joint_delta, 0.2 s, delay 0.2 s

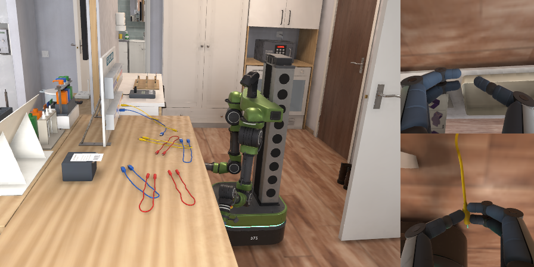R joints 15 -10 103 38 -107 75, 370 -231 146, -2 -1 -100, 12 -99 1, 5, tips 0 -12 128, 12 8 130, -12 10 131. L joints 58 1 124 -7 -85 -157, 312 579 343, 17 -3 -98, 17 99 0, 21, tips 0 19 129, 12 -18 130, -12 -18 130. Torso joints 26. Base. Camera 649 2165 1429, -13 -94 -31, -99 13 5

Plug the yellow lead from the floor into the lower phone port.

R527477548500461497495t500505497i500494497m500496497 L500500500500500500501t500500500i500500500m500500500 B500500500
